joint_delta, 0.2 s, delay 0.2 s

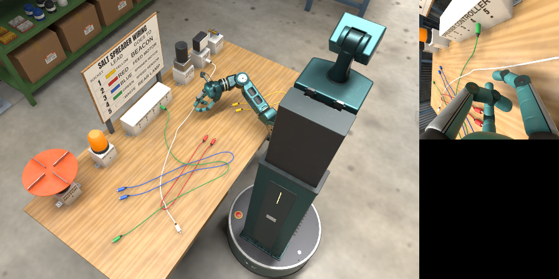R joints -74 24 92 78 -71 118, 25 543 70, -58 47 -67, 53 -42 -74, 25, tips 0 29 107, 14 8 152, -14 8 152. Torso joints 575. Base. Camera -810 -93 1320, 47 31 -83, 56 -83 0

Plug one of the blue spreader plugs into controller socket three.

R489511473521473477499i501500499m499501500 B500500500
